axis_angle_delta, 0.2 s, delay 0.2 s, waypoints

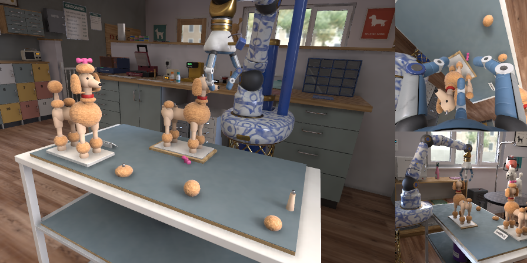R 515 14 306, -1 0 -100, 47 -88 -1, 53, tips 0 -34 146, 30 17 146, -29 17 147. Base. Camera 1176 278 385, -85 -42 -31, -45 89 5

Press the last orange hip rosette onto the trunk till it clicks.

position: 5.2 7.2 -4.6; rotation: -0.01 1.00 0.00 1.9; thumb: 0.0 0.0 0.0; index: 0.0 0.0 0.0; middle: 0.0 0.0 0.0
base: 0.0 0.0 0.0
